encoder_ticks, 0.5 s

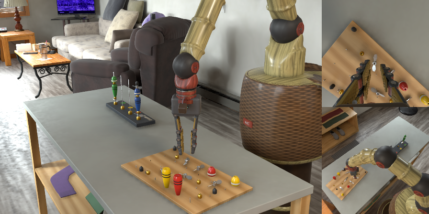R joints -20 28 33 85 0 34 143, 584 205 69, -1 -1 -100, -85 53 0, 24. Torso joints 287. Base. Camera 1149 1339 628, -37 -88 -31, -92 39 -3
1817,2366,2422,3016,2044,2439,3673,24,287,0,0,2048

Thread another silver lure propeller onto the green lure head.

1820,2367,2425,3017,2046,2433,3668,24,287,0,0,2048
